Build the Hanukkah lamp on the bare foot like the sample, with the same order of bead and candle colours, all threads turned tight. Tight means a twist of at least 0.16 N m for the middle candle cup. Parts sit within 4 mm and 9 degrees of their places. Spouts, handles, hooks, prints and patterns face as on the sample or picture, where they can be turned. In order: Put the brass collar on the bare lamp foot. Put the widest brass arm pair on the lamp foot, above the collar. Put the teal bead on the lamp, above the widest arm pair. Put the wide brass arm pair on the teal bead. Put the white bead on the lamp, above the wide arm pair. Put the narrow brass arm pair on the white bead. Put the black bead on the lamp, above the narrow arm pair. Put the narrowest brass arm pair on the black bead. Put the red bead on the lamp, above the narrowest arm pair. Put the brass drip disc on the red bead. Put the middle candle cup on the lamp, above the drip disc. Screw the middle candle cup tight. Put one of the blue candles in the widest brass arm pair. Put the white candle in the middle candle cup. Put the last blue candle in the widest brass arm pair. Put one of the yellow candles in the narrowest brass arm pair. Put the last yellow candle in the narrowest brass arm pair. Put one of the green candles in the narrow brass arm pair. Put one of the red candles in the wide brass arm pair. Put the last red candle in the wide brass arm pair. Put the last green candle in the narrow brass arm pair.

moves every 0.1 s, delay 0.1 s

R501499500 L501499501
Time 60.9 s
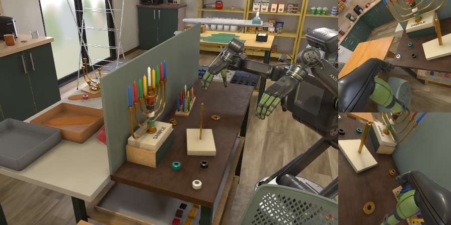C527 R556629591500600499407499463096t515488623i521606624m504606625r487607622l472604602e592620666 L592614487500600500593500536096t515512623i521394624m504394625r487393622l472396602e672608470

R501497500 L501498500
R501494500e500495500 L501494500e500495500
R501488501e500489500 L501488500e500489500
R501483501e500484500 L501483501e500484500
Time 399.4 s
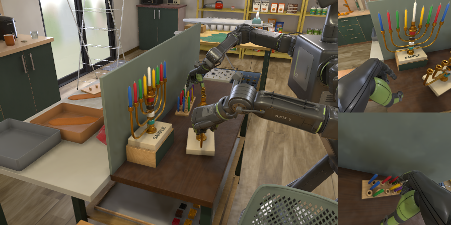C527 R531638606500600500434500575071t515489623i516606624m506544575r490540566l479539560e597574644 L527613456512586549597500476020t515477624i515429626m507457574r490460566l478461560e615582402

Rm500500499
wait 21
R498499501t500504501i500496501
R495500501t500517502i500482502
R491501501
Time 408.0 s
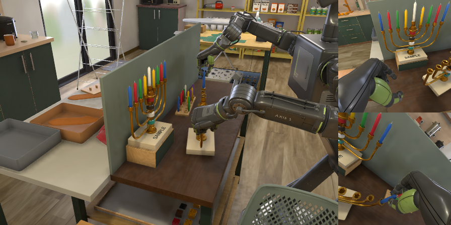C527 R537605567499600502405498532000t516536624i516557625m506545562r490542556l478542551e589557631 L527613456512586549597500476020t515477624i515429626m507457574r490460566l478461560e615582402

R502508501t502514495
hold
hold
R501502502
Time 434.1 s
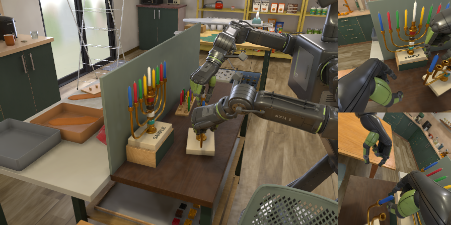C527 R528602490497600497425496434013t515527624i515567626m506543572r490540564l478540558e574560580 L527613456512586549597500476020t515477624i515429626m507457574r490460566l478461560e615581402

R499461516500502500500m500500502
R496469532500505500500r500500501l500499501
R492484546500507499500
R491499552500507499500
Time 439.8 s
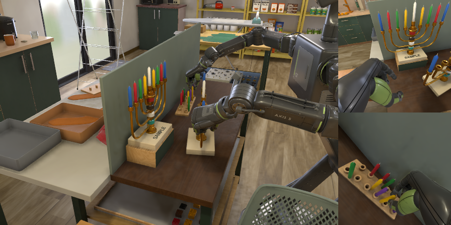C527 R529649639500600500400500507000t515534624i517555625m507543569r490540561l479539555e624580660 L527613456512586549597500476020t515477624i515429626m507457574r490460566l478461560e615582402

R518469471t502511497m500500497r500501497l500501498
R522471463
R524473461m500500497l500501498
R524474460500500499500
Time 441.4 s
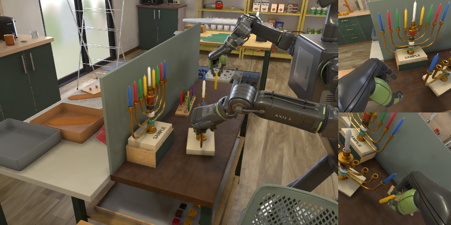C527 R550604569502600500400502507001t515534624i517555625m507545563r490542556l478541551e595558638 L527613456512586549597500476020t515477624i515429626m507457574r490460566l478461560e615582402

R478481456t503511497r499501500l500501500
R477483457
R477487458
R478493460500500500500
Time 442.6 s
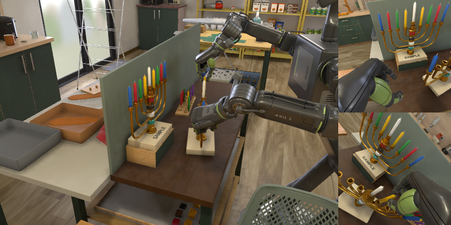C527 R534600539503600500400503507001t516534624i517556625m507545563r489543556l478542551e579555611 L527613456512586549597500476020t515477624i515429626m507457574r490460566l478461560e615582402

R502503501499500501500
R503508502
R503508502
R502506502500500501500
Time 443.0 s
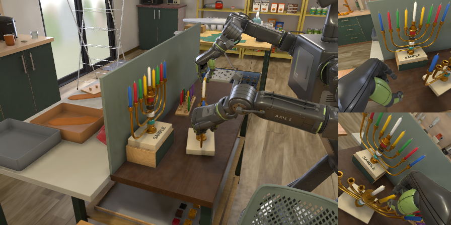C527 R534602539502600500400502507001t516534624i517556625m507545563r489543556l478542551e579556612 L527613456512586549597500476020t515477624i515429626m507457574r490460566l478461560e615582402

R501505501
R501505501
R501503501
R502502501
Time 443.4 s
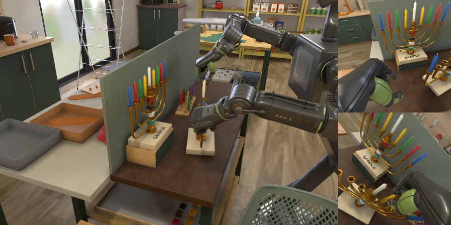C527 R534604539501600500400501507001t516534624i517556625m507545563r489543556l478542551e579557612 L527613456512586549597500476020t515477624i515429626m507457574r490460566l478461560e615582402

hold
hold
R501504502t502513496i501488496
R501507502t502514495i501487495
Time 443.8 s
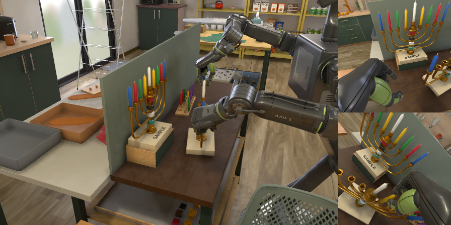C527 R534604539501600500400501507001t516534624i517555625m507545563r489543556l478542551e579557612 L527613456512586549597500476020t515477624i515429626m507457574r490460566l478461560e615582402

R501508502i502486495
R501508502
R501506501
hold
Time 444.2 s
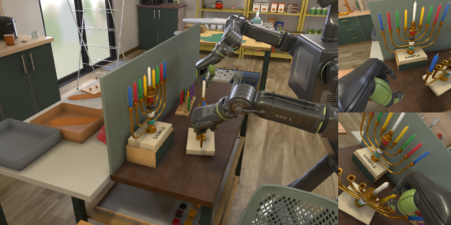C527 R534607539501600500400501507000t516535624i516556626m507545563r489543556l478542551e579558612 L527613456512586549597500476020t515477624i515429626m507457574r490460566l478461560e615582402

R502501501
R502500501
R501500501
hold
R502500501
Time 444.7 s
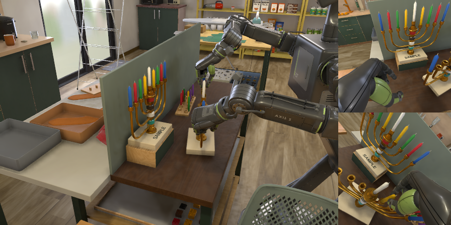C527 R534607539501600500400501507000t516535624i516556626m507545563r489543556l478542551e579558612 L527613456512586549597500476020t515477624i515429626m507457574r490460566l478461560e615582402

hold
Rt501510497i502489496
Rt500503499i500496499
Rt500499500i500501500
Rt500497500i500503500
Rt500495500i499505500
Rt500491500i499511499m500498503r500498503l501498503
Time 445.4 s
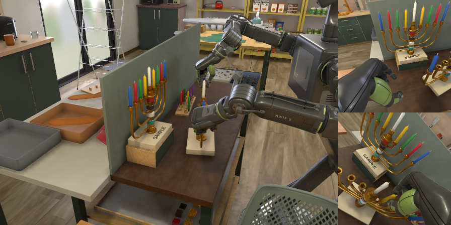C527 R534607539501600500400501507004t516533624i516558626m507545563r489543556l478542551e579558612 L527613456512586549597500476020t515477624i515429626m507457574r490460566l478461560e615582402

Rt499495500i499508499m500499504r500499503l500499503
Rt499499500m500499507r500498506l500499504
Rm500500504r500500504
Rr500500502
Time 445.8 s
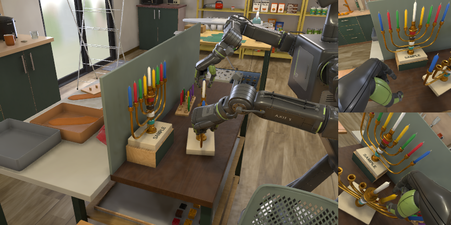C527 R534607539502600500400502507014t515526624i515567625m507544567r490541560l478541554e579558612 L527613456512586549597500476020t515477624i515429626m507457574r490460566l478461560e615582402

R501497501m500500502r500500502l501498503
R501487501
R500478503m500500502r500500502l501499503
R495480514501499500500m499500502r500500502
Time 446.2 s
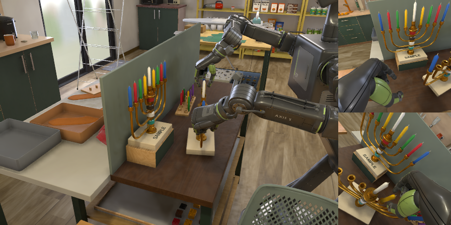C527 R534605539502600500400502507013t515527624i515567625m507543571r490541564l478539558e579557612 L527613456512586549597500476020t515477624i515429626m507457574r490460566l478461560e615582402

R488488528502497500500m499500502
R482500539502496500500m500500502r500499501
R479511545503496501500m500500502
R479518547503496501500
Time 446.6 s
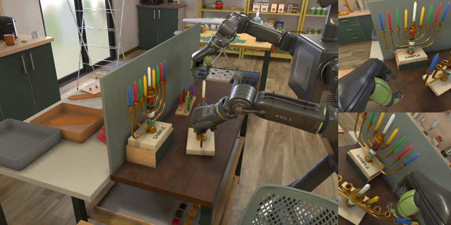C527 R528601551502600503400501502013t515528624i515567625m506543573r490540566l479539560e583558622 L527613456512586549597500476020t515477624i515429626m507457574r490460566l478461560e615582402

R481520547503496500500
R485521548503496500500
R489521547503496501500
R492523549503496501500e518513526
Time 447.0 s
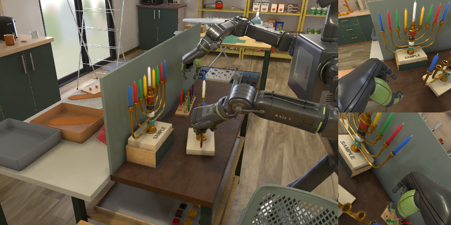C527 R520610572501600508400501496013t515528624i515567625m506543574r490540566l479539560e589565634 L527613456512586549597500476020t515477624i515429626m507457574r490460566l478461560e615582402

R495523549503496501500e519510524
R499524549503496501500
R503524548503496501500
R506525548503496501500
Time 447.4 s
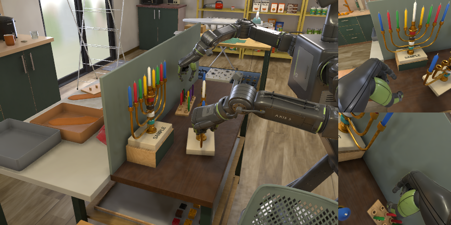C527 R517619590499599512400500491013t515528624i515567625m506543574r490540566l479539560e596568642 L527613456512586549597500476020t515477624i515429626m507457574r490460566l478461560e616582402

R508526547503496501500
R509526547503496500500
R509527546503496500500
R509529543503496501500
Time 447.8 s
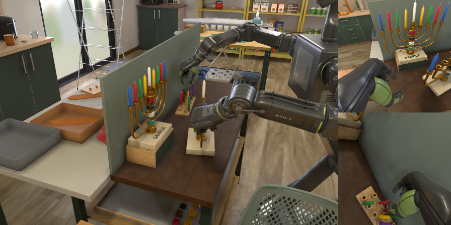C527 R520632613498599517401500484013t515528624i515567625m506543574r490540566l479539560e610575653 L527613456512586549597500476020t515477624i515429626m507457574r490460566l478461560e615582402

R509531539503497501500
R506529525
R503525511
R502514502
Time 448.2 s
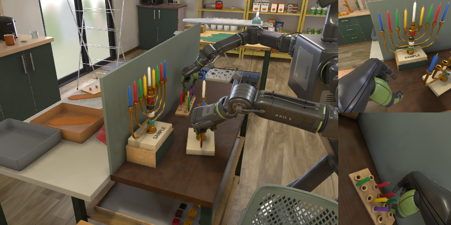C527 R523645627496598520402500481013t515528624i515567625m506543574r490540566l479539560e615580656 L527613456512586549597500476020t515477624i515429626m507457574r490460566l478461560e615582402

hold
hold
R501499500
Rt500504500i500497500
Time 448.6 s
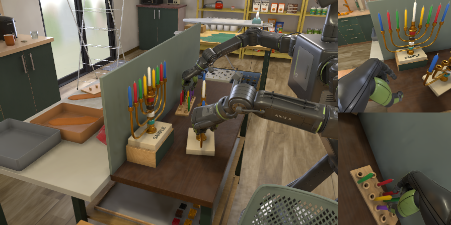C527 R523648627496598520402500481013t515528624i515567625m506543574r490540566l479539560e615580656 L527613456512586549597500476020t515477624i515429626m507457574r490460566l478461560e615582402

R500504500500499500500
R500509500i500497500
R501511500t500503500i500497500 L501499500
R501509500i500497500
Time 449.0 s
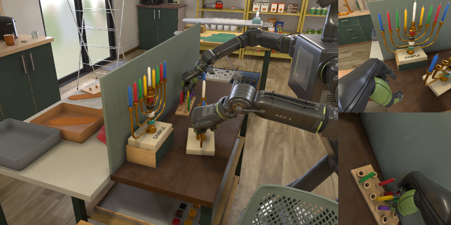C527 R523650627496598520402500480007t515531624i515565625m506543574r490540566l479539560e614581656 L527613456512586549597500476020t515477624i515429626m507457574r490460566l478461560e615582402

R501505500t499503500i500497500
Rt499503500i500496500
Rt500503500
Rt500503500i500496500
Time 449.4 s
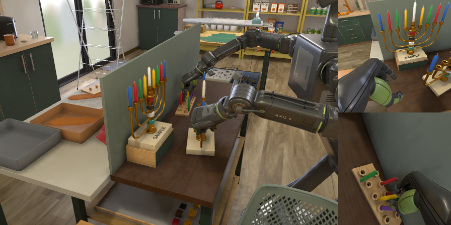C527 R523653627496598520402500480002t515535624i516560625m506543574r490540566l479539560e614582655 L527613456512586549597500476020t515477624i515429626m507457574r490460566l478461560e615582402

Rt500503500i500496500
Rt500502499i500498499
Rt501506498i501494498m500500498r500500498l500500498
Rt502510496i502491496m500500497r500500497l501500497
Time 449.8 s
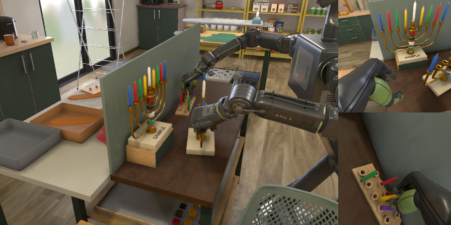C527 R523653627496598520402500480000t515536624i516559625m506543574r490540566l479539559e614582655 L527613456512586549597500476020t515477624i515429626m507457574r490460566l478461560e615582402

R501497500m500500497r500500497
R501489500i501491497m500500497r500500497l501501497
R501478499m500500497r500500497
R501466494t501509498m500500497r500500497l500500498e500486501
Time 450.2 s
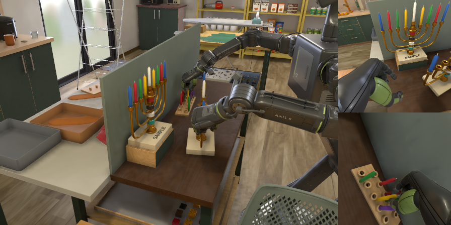C527 R523648627496598520402500480000t515537623i516558625m506544570r490540561l479540555e615581656 L527613456512586549597500476020t515477624i515429626m507457574r490460566l478461560e615582402

R500460488m500500497r500501497l500500498
R499457476
R498460465500500500500m500500497r500501498l500501498
R498462458
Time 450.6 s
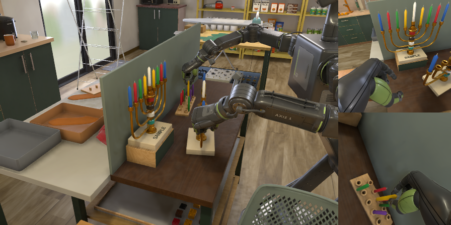C527 R522631618495598520402500480000t515537624i516558625m506544567r490541558l478540553e612575654 L527613456512586549597500476020t515477624i515429626m507457574r490460566l478461560e615581402

R498466456m500500497r500501498l500501498
R498467454
R498469455e475482479
R497469454500500501500m500501499r500501499l500501500
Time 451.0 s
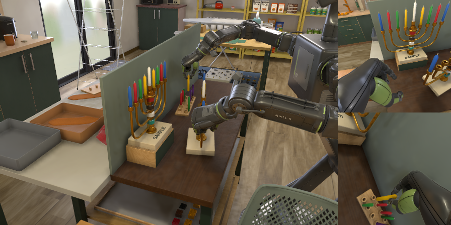C527 R521617598496598520402500480000t515537624i516558625m506544564r490542556l478541551e602568647 L527613456512586549597500476020t515477624i515429626m507457574r490460566l478461560e615582402

R498469454
R498469454
R498469454
R499470454
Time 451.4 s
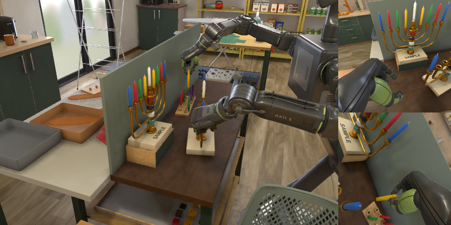C527 R520606580495598520402499480000t515537624i516558625m506545563r490542556l478542551e594562639 L527613456512586549597500476020t515477624i515429626m507457574r490460566l478461560e615582402

R500469455
R502469456
R504469455499500501500
R506469455
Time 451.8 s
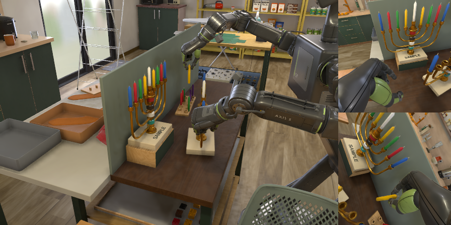C527 R519593560495598520402499480000t515537624i516558625m506545563r490542556l478542551e585554624 L527613456512586549597500476020t515477624i515429626m507457574r490460566l478461560e615582402

R508469455
R511469456
R514469456
R517474456
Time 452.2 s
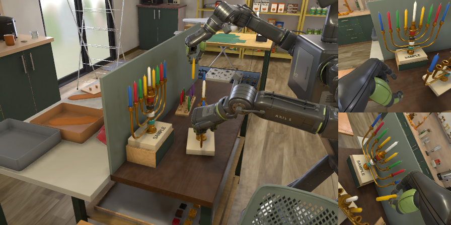C527 R523580540495598519402499480000t515537624i516558625m506545563r490542556l478542551e581546607 L527613456512586549597500476020t515477624i515429626m507457574r490460566l478461560e615582402

R519482456
R517505462500500501500
R513529471
R508545485
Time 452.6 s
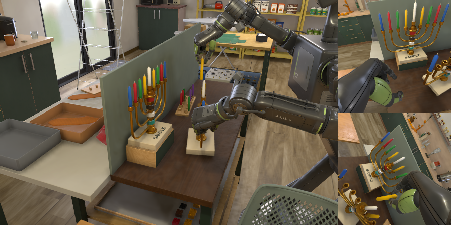C527 R530578522494598520402498480000t515537624i516558625m506545563r490542556l478542551e581541592 L527613456512586549597500476020t515477624i515429626m507457574r490460566l478461560e615582402

R504549495
R503542500
R502530501
R502515501
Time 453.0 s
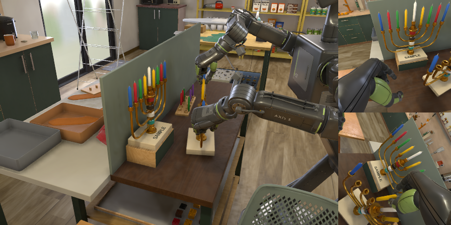C527 R531598519494598519402498480000t515537624i516558625m506545563r490542556l478542551e577550590 L527613456512586549597500476020t515477624i515429626m507457574r490460566l478461560e615582402

hold
hold
hold
hold
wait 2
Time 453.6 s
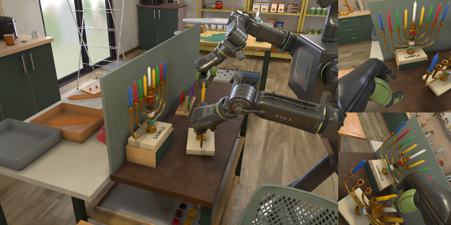C527 R531599519494598519402498480000t515537624i516558625m506545563r490542556l478542551e576551590 L527613456512586549597500476020t515477624i515429626m507457574r490460566l478461560e615582402

R501498502
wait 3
R502505502
R503510502
R502510501
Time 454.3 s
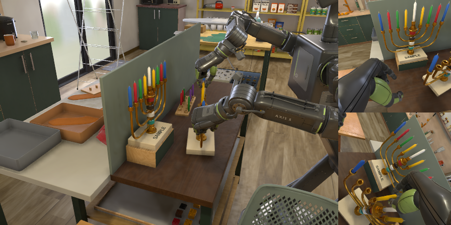C527 R531601519494598519402498480000t515537624i516558625m506545563r490542556l478542551e576552591 L527613456512586549597500476020t515477624i515429626m507457574r490460566l478461560e615582402

R501506501
R501505501
R502505501
R502504501
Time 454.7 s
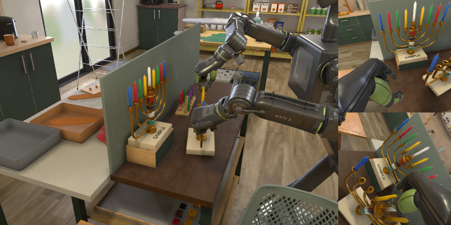C527 R531604519494598519402498480000t515537624i516558625m506545563r490542556l478542551e576553591 L527613456512586549597500476020t515477624i515429626m507457574r490460566l478461560e615582402

hold
hold
hold
R501503501t502513495i502489496
R501506501r499501500
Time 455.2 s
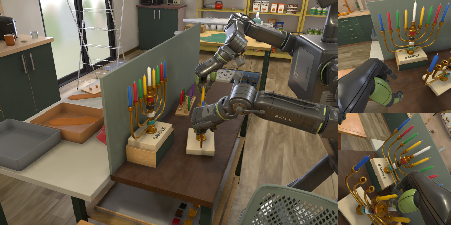C527 R531605519494598519402498480000t515537624i516558625m506545563r490542556l478542551e575553590 L527613456512586549597500476020t515477624i515429626m507457574r490460566l478461560e615582402

R502507501t502513495i502488496
R502507501
R502505501
hold
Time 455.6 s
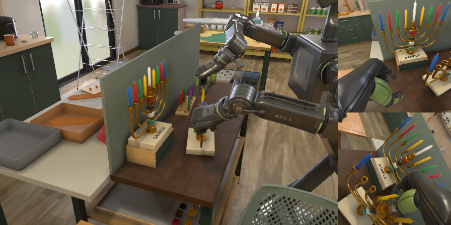C527 R531607519494598519402498480000t514538623i516558625m506545563r489543556l478542551e575554590 L527613456512586549597500476020t515477624i515429626m507457574r490460566l478461560e615582402

R501502501
R501500501
hold
hold
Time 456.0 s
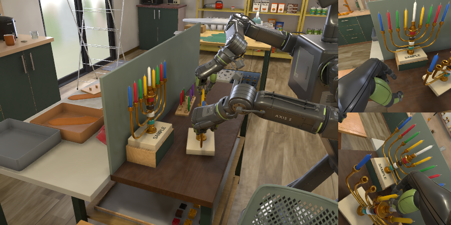C527 R531607519494598519402498480000t514538623i516558625m506545563r489543556l478542551e575554590 L527613456512586549597500476020t515477624i515429626m507457574r490460566l478461560e615582402

hold
R501499501
hold
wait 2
R501499501
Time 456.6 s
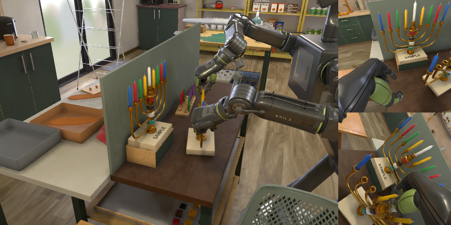C527 R531607519494598519402498480000t515538623i516559625m506545563r489543556l478542551e575554590 L527613456512586549597500476020t515477624i515429626m507457574r490460566l478461560e615582402

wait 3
Rt502509497i501491497
Rt501502499i501497499
Rt500499500i500501500
Rt500497500i500504500
Rt500495500i499506500m500500501
Rt500492500i499507500m500499505r500500503l500500503
Ri499504500m500499504r500498506l501498505
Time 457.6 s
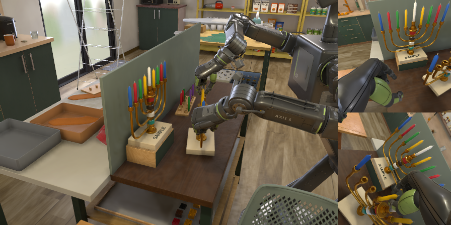C527 R531607519494598519402498480005t514534623i516563625m506545563r489543556l478542551e575554590 L527613456512586549597500476020t515477624i515429626m507457574r490460566l478461560e615582402

Rt501496501m500499507r501496505l501497504
Rr500498505l501498504
Rm500500505r500500504l501499503
R502496501
